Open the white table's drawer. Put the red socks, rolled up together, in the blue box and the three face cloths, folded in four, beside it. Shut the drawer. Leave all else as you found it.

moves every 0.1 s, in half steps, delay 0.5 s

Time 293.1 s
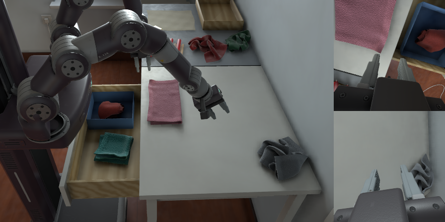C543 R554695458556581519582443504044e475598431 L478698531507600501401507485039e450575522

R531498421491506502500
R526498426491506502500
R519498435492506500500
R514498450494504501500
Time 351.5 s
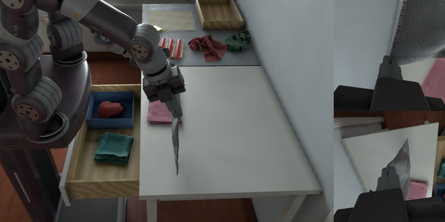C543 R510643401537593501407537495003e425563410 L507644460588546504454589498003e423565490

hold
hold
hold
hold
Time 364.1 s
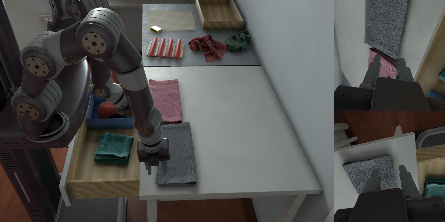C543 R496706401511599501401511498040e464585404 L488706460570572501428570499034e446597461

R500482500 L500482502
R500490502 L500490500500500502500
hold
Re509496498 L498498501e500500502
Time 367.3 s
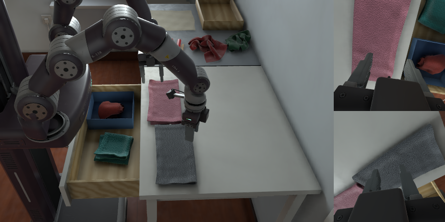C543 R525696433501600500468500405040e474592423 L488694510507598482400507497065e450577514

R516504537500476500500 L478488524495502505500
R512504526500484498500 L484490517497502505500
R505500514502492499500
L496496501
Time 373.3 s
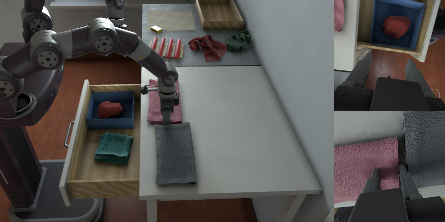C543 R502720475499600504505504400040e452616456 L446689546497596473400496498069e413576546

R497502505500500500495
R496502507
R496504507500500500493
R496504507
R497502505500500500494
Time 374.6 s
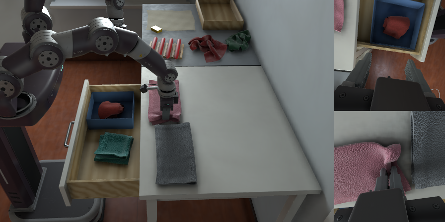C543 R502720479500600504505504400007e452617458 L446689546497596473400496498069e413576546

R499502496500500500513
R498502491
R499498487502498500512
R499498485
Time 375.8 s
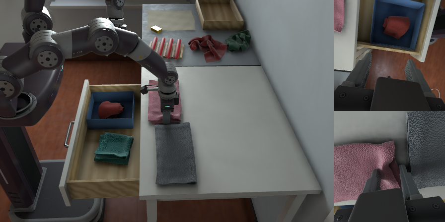C543 R502719476499600507506507400041e452616456 L446689546497596473400496498069e413576546

R499494498502500500503
R499496498
hold
hold
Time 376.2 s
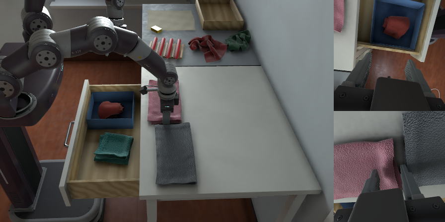C543 R502717475499600509506509401044e452614454 L446689546497596473400496498069e413576546

hold
hold
R495498503
R494498507498500500497
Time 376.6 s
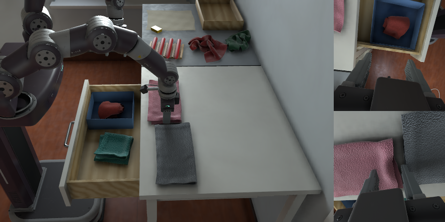C543 R502716475499599510506510401047e452613454 L446689546497596473400496498069e413576546

R493500511
R493504513496500499500
R494506507496502499500
R497506503
R498506501
R498506500
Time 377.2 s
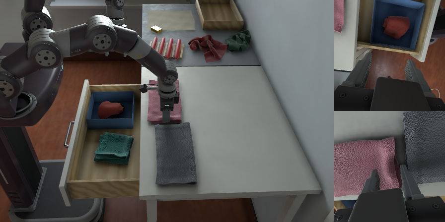C543 R501716476499600509506509401044e451613455 L446689546497596473400496498069e413576546

hold
R499500498
hold
hold
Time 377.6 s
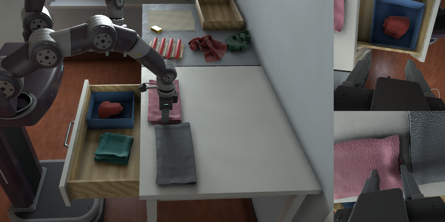C543 R501718478499600508505508400044e451614457 L446689546497596473400496498069e413576546

R498498500
R498500500
R498504500
R498506500
R498506500498500500497
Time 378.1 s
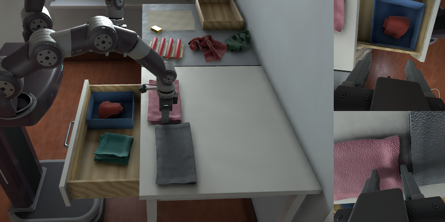C543 R501719477499600508505508400044e452615457 L446689546497596473400496498069e413576546

R498506500498500500496
hold
R499504498500500500503
R498506500502500500497
R498506501
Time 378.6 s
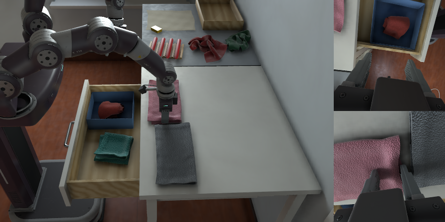C543 R501720478499600507505507400042e452616457 L446689546497596473400496498069e413576546

R497504503502500500490
R497504505504500501500
R497506505504500499497
R497506505504500499500
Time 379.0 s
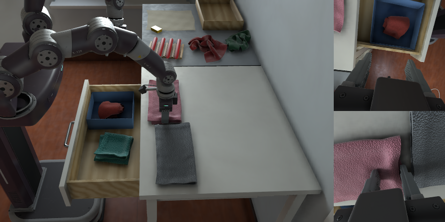C543 R501720478500600507505507400043e452616457 L446689546497596473400496498069e413576546

R497504505506500501493
R497504505508500502500
R497504505508500500495
R496504507510500500500
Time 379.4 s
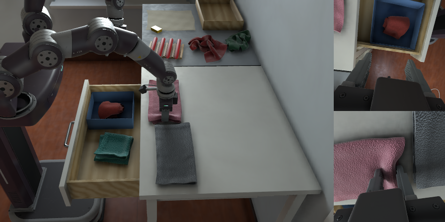C543 R501720479500600509505509401026e452616457 L446689546497596473400496498069e413576546

R497504505512500501492
R497504505508500500492
R497504505504500501495
R497504503502500500495
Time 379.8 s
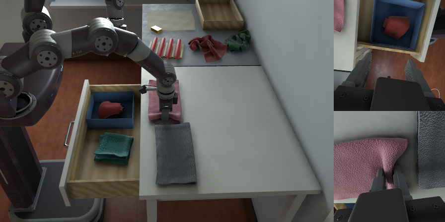C543 R501720480499599513505513401015e452616456 L446689546497596473400496498069e413576546

R498504501500500500495
R498504500500500500495
hold
hold
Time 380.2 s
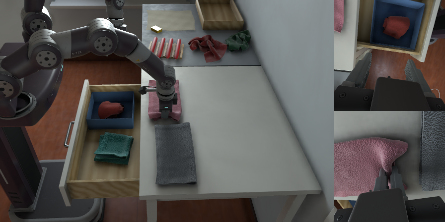C543 R501720481499598519505519402009e452616455 L446689546497596473400496498069e413576546

R498494500500500500500
R498490501498500500500
R497482503496500499500
R497472503494500499500
R497466503494500501500
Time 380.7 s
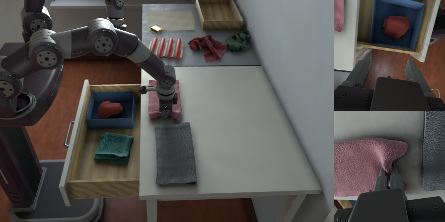C543 R501720482499598519505519402009e452616455 L446689546497596473400496498069e413576546

R497466505494500501500
R499468506494500501500
R496470507494500501500
R496474507494500499500
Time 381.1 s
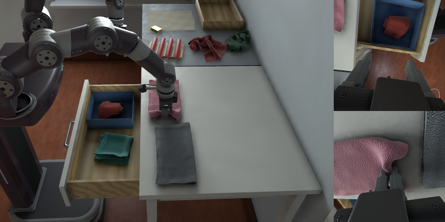C543 R501717482500599517505517402008e451613456 L446689546497596473400496498069e413576546

R497482503496498499500
hold
hold
R498498500
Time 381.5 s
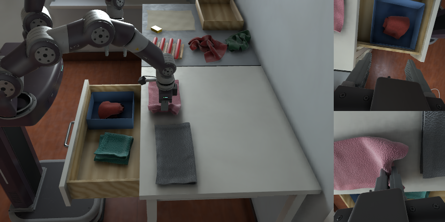C543 R500711483499599512505512401008e449610458 L446689546497596473400496498069e413576546

hold
hold
hold
hold
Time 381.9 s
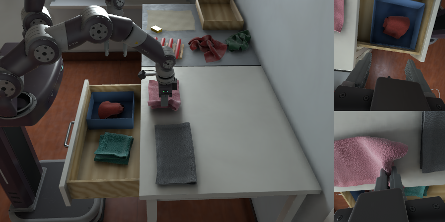C543 R500707485500600510506510401008e448608459 L446689546497596473400496498069e413576546

R497490503
R495478511502500500500
R493466519504500501500
R490458522506500501500
R488454526506500501500
R483452527506500501500
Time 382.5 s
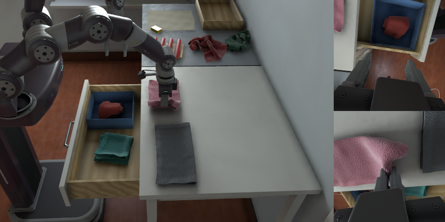C543 R500707485500600510506510401008e448608459 L446689546497596473400496498069e413576546

R479452526506502499500
R477452525508502500500
R473454526508502502500
R471454526506502501500
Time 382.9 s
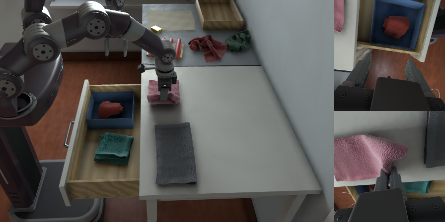C543 R499701489499599512505512401008e446605460 L446689546497596473400496498069e413576546

R466456522506502501500
R463456518506502501500
R461456509506504501500
R460456503504506501500
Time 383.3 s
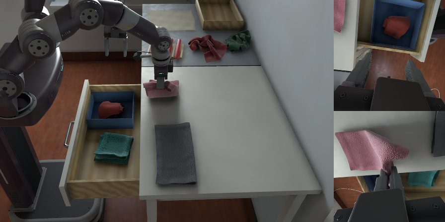C543 R495691495500599517504517401008e441597461 L446689546497596473400496498069e413576546

R459456500
R457456498500504500500
R453458497500506500500
R451462496500506502500
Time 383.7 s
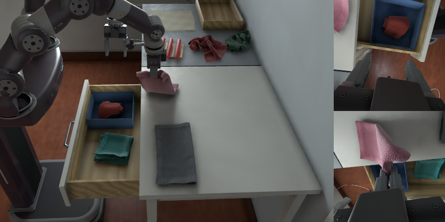C543 R488681500499598520502520402008e435590461 L446689546497596473400496498069e413576546

R450472496500504502500
R450482494500506502500
R449488488496508501500
R448492477491508502500
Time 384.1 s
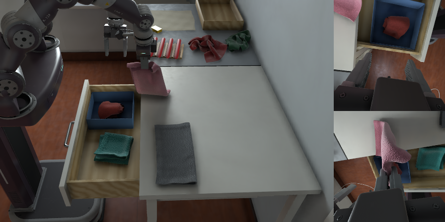C543 R480672501501598522499522402008e426581459 L446689546497596473400496498069e413576546

R446496468491508502500
R447496462491508502500
R455498458489508502500
R461502457489508503500
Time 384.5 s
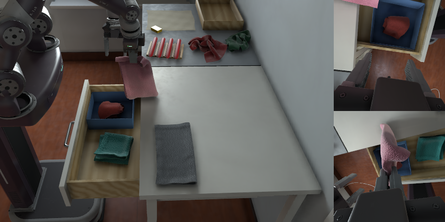C543 R469666500501598521495522402008e417574456 L446689546497596473400496498069e413576546

R467516459489506503500
R471532458487506501500
R478544464489506502500
R486548472489506502500
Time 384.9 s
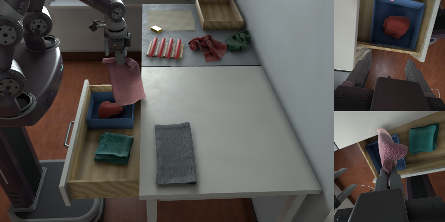C543 R458665494502599516489516402008e409569453 L446689546497596473400496498069e413576546

R494550482491504502500
R498546489494502501500
R499536494496500499500
R497526497498500500500
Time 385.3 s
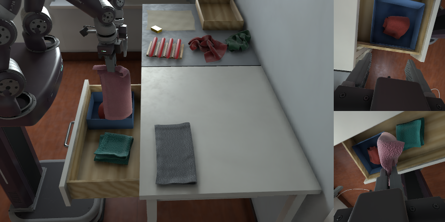C543 R451669485501600507484507402008e405568451 L446689546497596473400496498069e413576546

R497514497
hold
hold
hold
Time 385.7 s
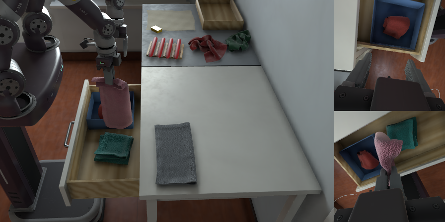C543 R449680481500600501481501402008e410571454 L446689546497596473400496498069e413576546

hold
hold
hold
hold
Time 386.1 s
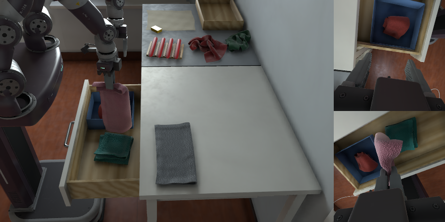C543 R449684481500600500481500402008e412573455 L446689546497596473400496498069e413576546

hold
hold
hold
hold
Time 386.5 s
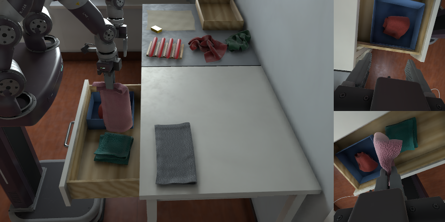C543 R449683481500600500481500402008e412573455 L446689546497596473400496498069e413576546

hold
hold
hold
hold
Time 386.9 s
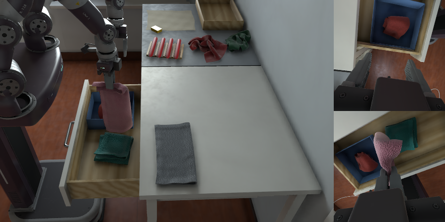C543 R449683481500600500481500402008e412573455 L446689546497596473400496498069e413576546

R498504493500506498500
R497510489502510499500
R494514482505516497500
R494518476507520498500
R494522474509514496500
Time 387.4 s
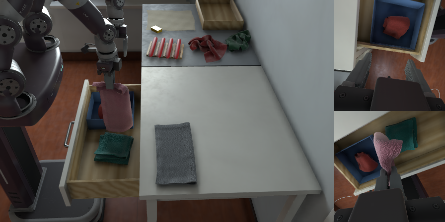C543 R449683481500600500481500402008e412573455 L446689546497596473400496498069e413576546

R495524472509506496500
R495524472509500496500
R495524472507498498500
R495526472504496499500
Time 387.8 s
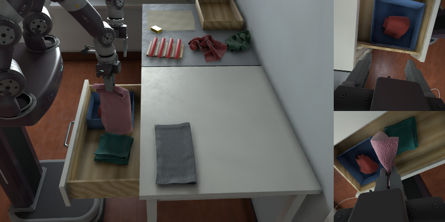C543 R449686479501600502474502404008e412573454 L446689546497596473400496498069e413576546

R495526472504494499500
R495526472505494497500
R495524472503494497500
R495524472502494499500
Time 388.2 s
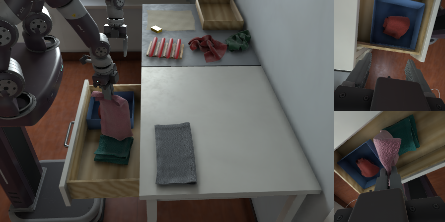C543 R448691473503600508468509406008e414574451 L446689546497596473400496498069e413576546

R495526472502494500500
R495526472500494500500
R496524472498494500500
R495524470498494500500
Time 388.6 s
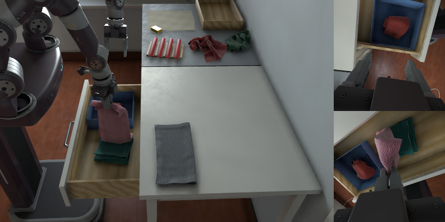C543 R447697467504599512472512405008e417577449 L446689546497596473400496498069e413576546

R495526470500494500500
R495526472498494500500
R495528472496496499500
R495528470496496499500
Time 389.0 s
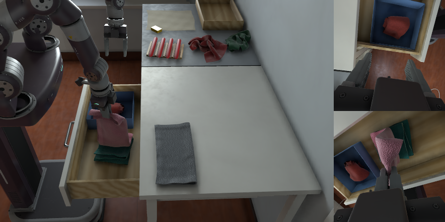C543 R446703460503599513476513404008e420581446 L446689546497596473400496498069e413576546

R495526472494496501500
R494526474494496501500
R496524476494496501500
R495518480494498501500
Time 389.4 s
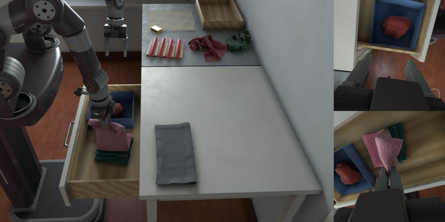C543 R445709454502599512480512403008e422586443 L446689546497596473400496498069e413576546

R498512485496498499500
R496508493498498500500
hold
hold
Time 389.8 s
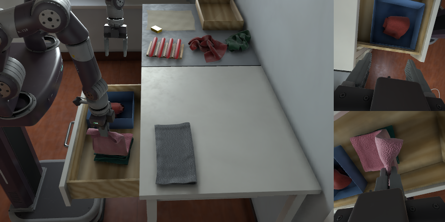C543 R445716448501600508483508402008e426591441 L446689546497596473400496498069e413576546

R500498500
hold
hold
hold
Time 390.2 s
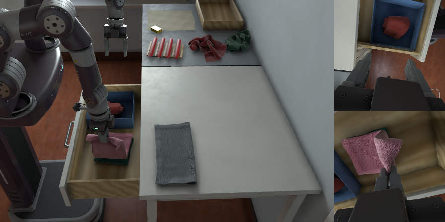C543 R444719445501600505484505401008e428593440 L446689546497596473400496498069e413576546

hold
hold
R498504501496498501500
R498510508489498502500
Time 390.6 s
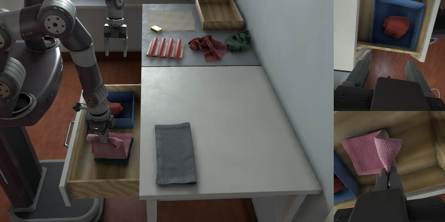C543 R444719445501600505484505401008e428593440 L446689546497596473400496498069e413576546

R498516516487498503500
R499518520485498502500
R502518525483498502500
R505518530484498500500
R505518530484498500500
R507514531485500501500
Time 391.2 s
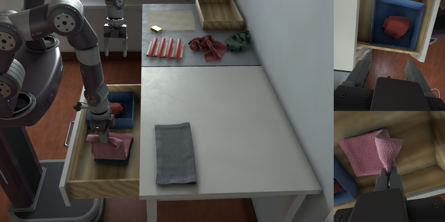C543 R444721446500600500485500401008e433594443 L446689546497596473400496498069e413576546

R508514533485500501500
R506516532485500501500
R505518532487500501500
R503520532487500501500
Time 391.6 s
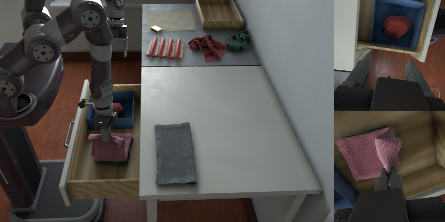C543 R445725452498599487487487402007e444597457 L446689546497596473400496498069e413576546

R503522530487500503500
R503522530487502503500
R504524528487502501500
R502526527490500500500
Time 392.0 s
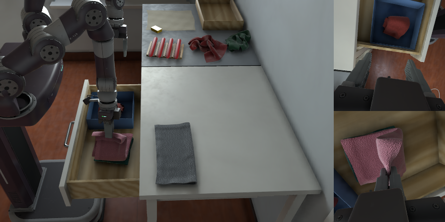C543 R446729459497597475487475404007e442603468 L446689546497596473400496498069e413576546

R502526525492500500500
R503524521494500501500
R500522516496500501500
R500520510
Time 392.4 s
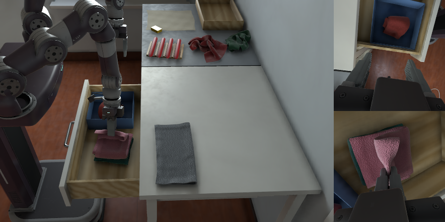C543 R446734465495593465487464407007e441610478 L446689546497596473400496498069e413576546

R499512504
R500504500
hold
hold
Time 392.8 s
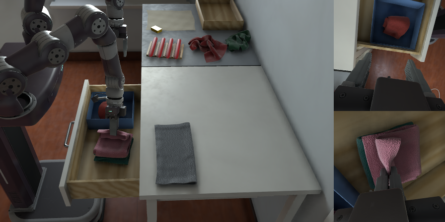C543 R447740471494591459488458410007e439618484 L446689546497596473400496498069e413576546

R498496500498500500513
hold
R498496500500500500500
hold
hold
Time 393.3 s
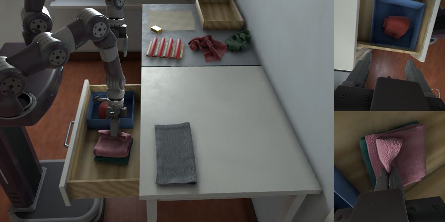C543 R447742472494591459487458410007e439622485 L446689546497596473400496498069e413576546

hold
hold
hold
R500496502500500500507
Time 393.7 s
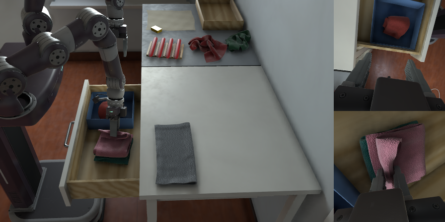C543 R447742472494591458487457410020e439621486 L446689546497596473400496498069e413576546

R500494508502500500529
R501490513504500499500
R502486517507500498509
R502484515509500498500
R501480513511500498500
